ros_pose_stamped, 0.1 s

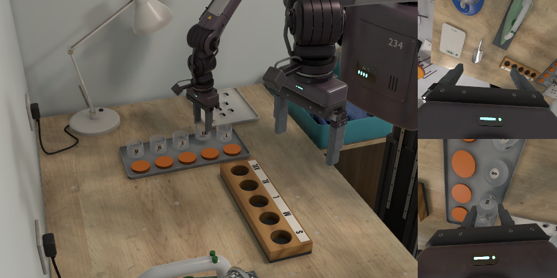R 278 -513 874, 0 0 -100, 0 -100 0, 48. L 558 178 1269, 0 0 -100, 0 -100 0, 110. Base. Camera 1148 722 1774, -49 -68 -53, -81 59 -1
right_pose: {position: {x: 0.2777, y: -0.5126, z: 0.8740}, orientation: {x: 1.000, y: -0.001, z: 0.002, w: 0.001}}
right_gripper: {position: 0.0477}
left_pose: {position: {x: 0.5578, y: 0.1783, z: 1.2694}, orientation: {x: -1.000, y: 0.000, z: -0.001, w: 0.000}}
left_gripper: {position: 0.1100}
base: {forward: 0.0000, left: 0.0000, turn_left: 0.000}

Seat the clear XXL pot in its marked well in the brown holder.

right_pose: {position: {x: 0.2788, y: -0.5062, z: 0.9070}, orientation: {x: 1.000, y: -0.001, z: 0.001, w: 0.000}}
right_gripper: {position: 0.0444}
left_pose: {position: {x: 0.5576, y: 0.1785, z: 1.2694}, orientation: {x: -1.000, y: 0.000, z: -0.001, w: 0.000}}
